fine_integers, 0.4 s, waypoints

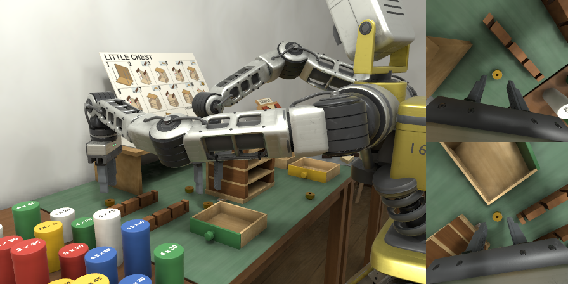R 385 155 61, 0 0 -100, 35 94 0, 44. L 603 299 60, 0 0 -100, -53 85 0, 44. Base. Camera -141 825 383, 59 -77 -23, -79 -61 0
38466,15546,6092,-5607,-30893,4,4380,60310,29940,6033,8655,-30170,0,4447,0,0,0

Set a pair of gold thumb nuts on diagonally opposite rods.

38427,15639,1750,-4305,-31088,16,4380,60203,29972,1780,8127,-30317,0,4447,-1,1,0
